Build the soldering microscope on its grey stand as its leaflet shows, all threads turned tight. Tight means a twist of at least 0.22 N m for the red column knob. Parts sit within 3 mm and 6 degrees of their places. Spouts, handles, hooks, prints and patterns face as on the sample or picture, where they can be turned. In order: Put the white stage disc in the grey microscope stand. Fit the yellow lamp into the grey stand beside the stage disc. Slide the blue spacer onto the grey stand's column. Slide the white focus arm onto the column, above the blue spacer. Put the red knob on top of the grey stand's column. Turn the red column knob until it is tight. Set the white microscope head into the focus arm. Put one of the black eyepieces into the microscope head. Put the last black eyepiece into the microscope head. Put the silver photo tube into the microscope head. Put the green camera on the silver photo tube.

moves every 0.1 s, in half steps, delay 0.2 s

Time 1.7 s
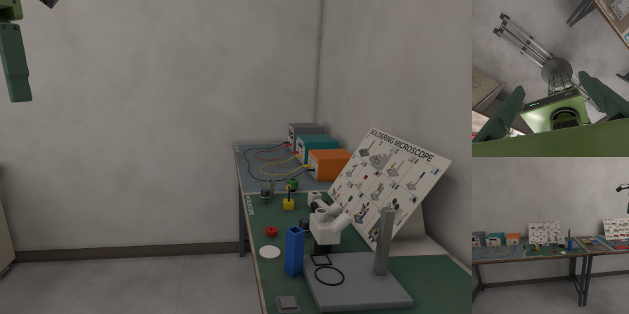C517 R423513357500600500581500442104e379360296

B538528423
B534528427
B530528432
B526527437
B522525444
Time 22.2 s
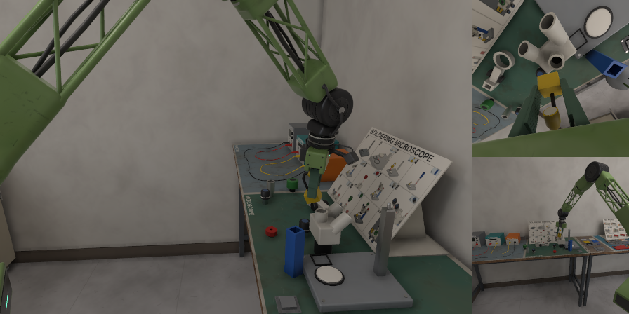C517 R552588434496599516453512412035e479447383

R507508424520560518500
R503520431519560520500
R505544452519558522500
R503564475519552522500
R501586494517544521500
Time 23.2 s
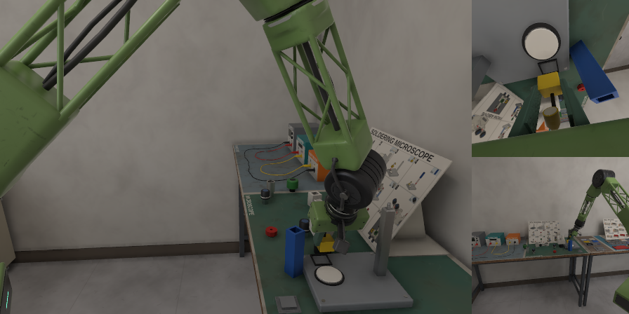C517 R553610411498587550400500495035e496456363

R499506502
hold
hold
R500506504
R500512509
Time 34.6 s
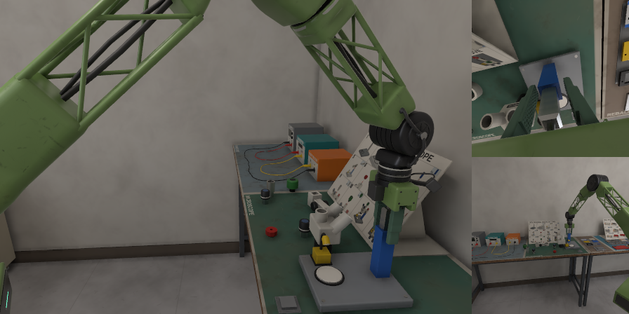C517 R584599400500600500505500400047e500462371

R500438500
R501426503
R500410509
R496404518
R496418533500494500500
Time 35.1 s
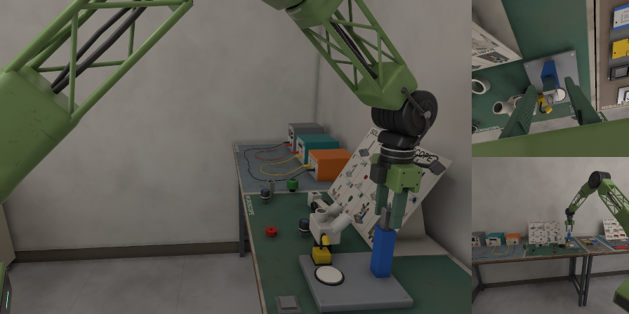C517 R584587400500600500505500400051e495456370

R494438546500488500500
R494462557500480500500
R491480566500472500500
R492502580500460500500
R489520590499450502500
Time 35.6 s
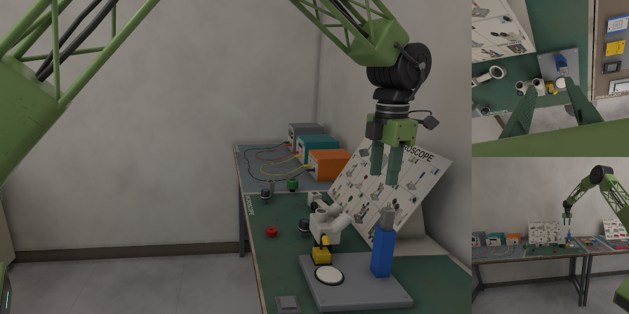C517 R582567410500600500514500401051e487450373

R488538598500442500500
R488550607500436500500
R486552610502434501500
R486556610502434501500
R487554609501434498500
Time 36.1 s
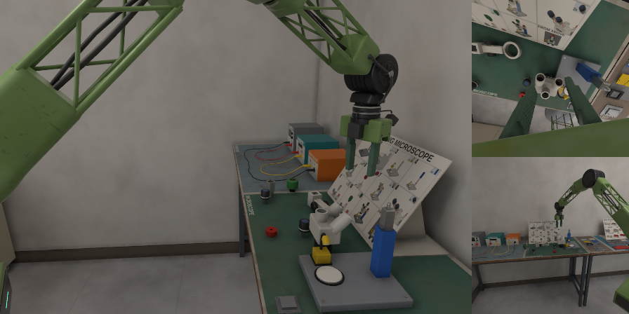C517 R580573435500600499559499419051e488458388

R486554610501434498500
R486554610500434500500
R486554610500434500500
R486554610502434501500
R485554608502438501500
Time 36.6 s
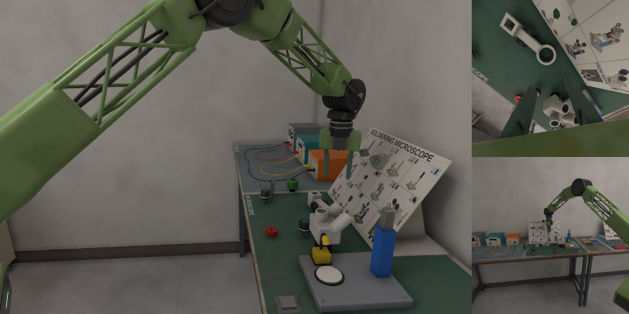C517 R576588466500600499595500470051e491473408

R487556604501450498500
R487556595501466498500
R490552568502482501500
R497548540
R501532518
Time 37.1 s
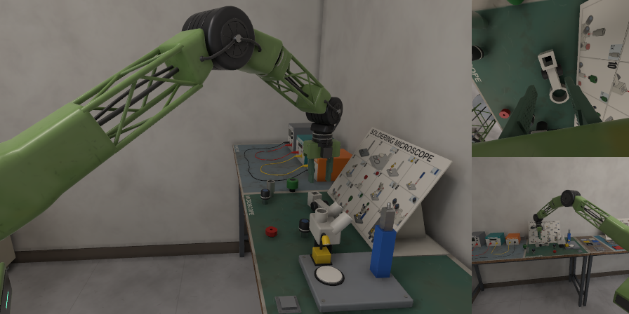C517 R572603495500600499598500520051e492492427

R499518506
R500506500
hold
hold
R501522498
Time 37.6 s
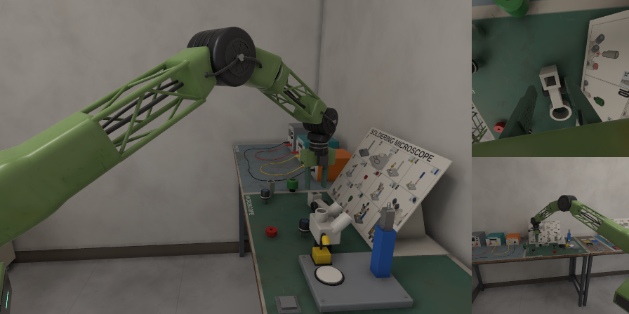C517 R571611500500600500597500523051e493499431

R500544500
R500560500
R498558499
R500542500
R502522501
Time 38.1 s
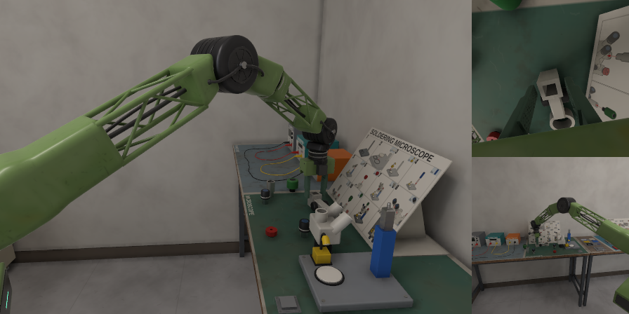C517 R571621500499600500597501523051e495503432

R500508500
hold
hold
hold
R500500500500500500471
hold
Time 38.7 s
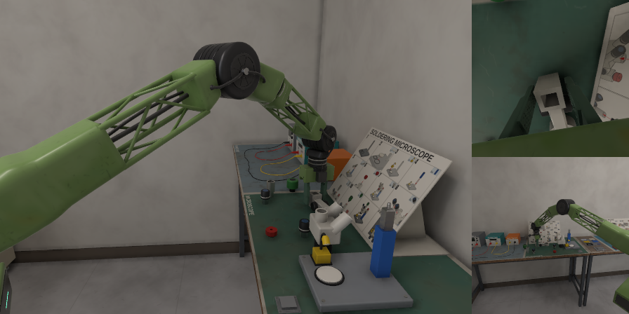C517 R571626500500600500597500523051e496506433

hold
hold
hold
hold
hold
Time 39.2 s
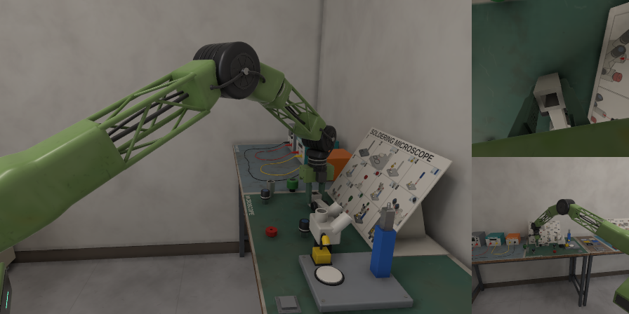C517 R571626500500600500597500523036e496506433

hold
R501480498
R499454497500502500500
R497424488498510499500
R495406478498518499500
R493406464498528499500
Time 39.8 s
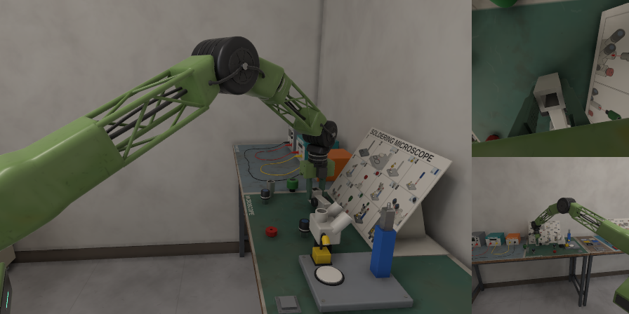C517 R571619500499600501598500521036e495503432

R489412447498540499500
R484422429498548499500
R479430411498554499500
R478442395497558501500
R479450384499558502500
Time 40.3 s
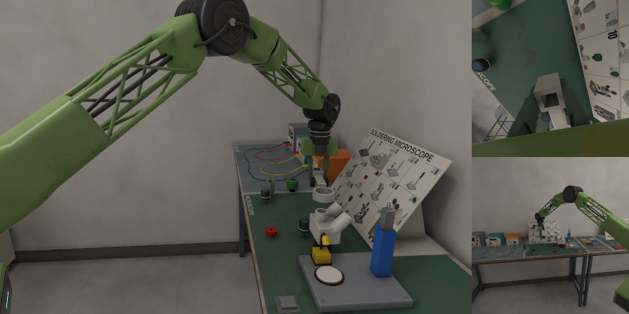C517 R568597486501600500599499485036e489483422

R484454378499560502500
R491456377497560501500
R504458378497560501500
R513458378497560501500
R525456379497560501500
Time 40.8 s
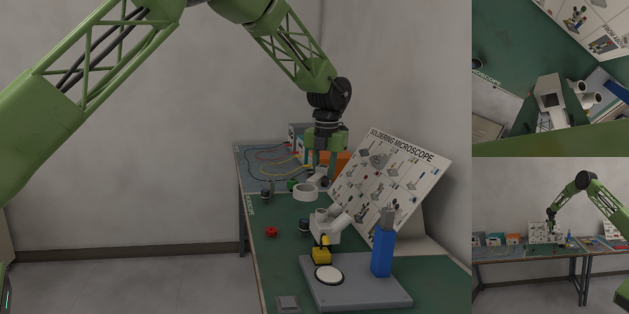C517 R564584454501600501575500434036e483460401

R534458384497560501500
R544458386499562502500
R550460388499560502500
R552464392499548502500
R548470401498534499500
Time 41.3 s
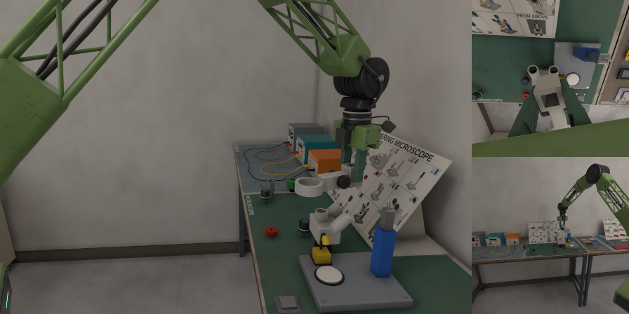C517 R573573422500600500526500404036e483450381

R537488420498520499500
R525506446
R514516474
R504512491
R498504499
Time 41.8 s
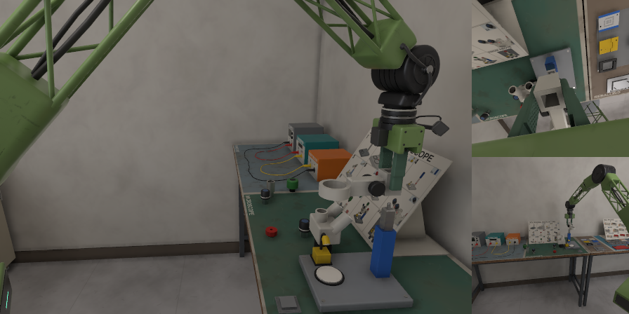C517 R583570400501600499504499400036e487449368

hold
R499498502501500503500
R499498502
hold
R498500499
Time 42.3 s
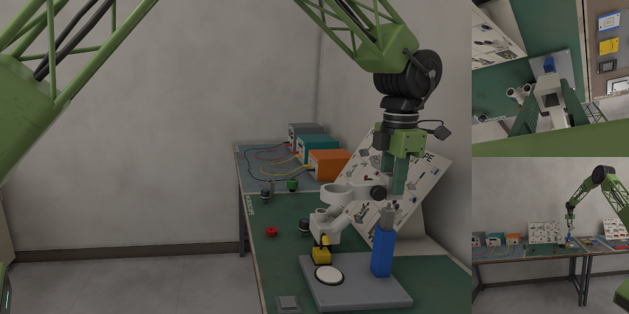C517 R584571400500600500504500400036e489450368

R500516500
R500532500
R500534500
R498528499
R498534499
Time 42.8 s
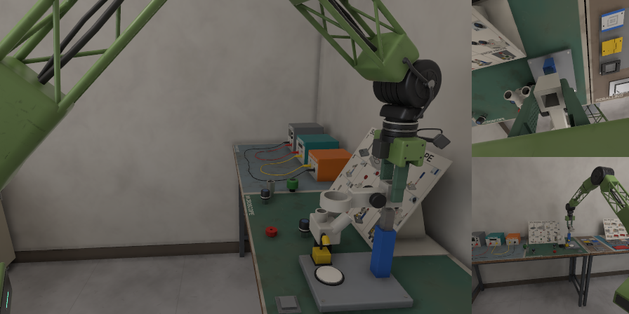C517 R584577400500600500504500400036e490451368

R500542500
R500546500
R498540499
R498528499
R498514499
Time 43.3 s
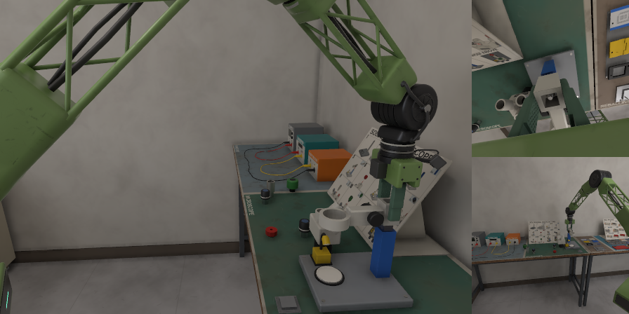C517 R584588400500600500504500400036e494456370

R498504499
hold
hold
R498502499500500500515
R498500499
hold
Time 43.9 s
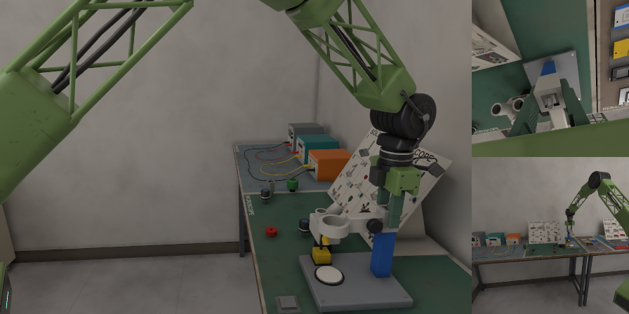C517 R584591400500600500504500400036e496458370

hold
hold
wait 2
R500480500
R500460500
R497442501
